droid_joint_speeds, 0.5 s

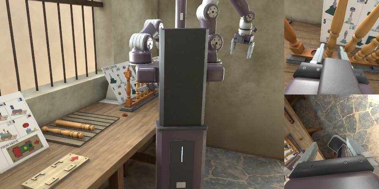R joints 75 -10 12 136 23 40 134, 176 -405 1212, 27 -1 -96, -71 -68 -19, 94. L joints -33 60 51 60 98 -71 -9, 452 182 942, 44 83 -34, 88 -47 0, 47. Torso joints 866. Base. Camera -1339 220 1378, 97 -2 -26, -3 -100 -1

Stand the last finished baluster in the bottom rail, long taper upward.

[0.00, -0.01, 0.00, 0.00, 0.00, 0.00, 0.00, 0.00, -0.15, -0.96, 0.23, 0.70, -0.08, 0.09, 0.23, 0.50, 0.000, 0.000, 0.000, 0.000]
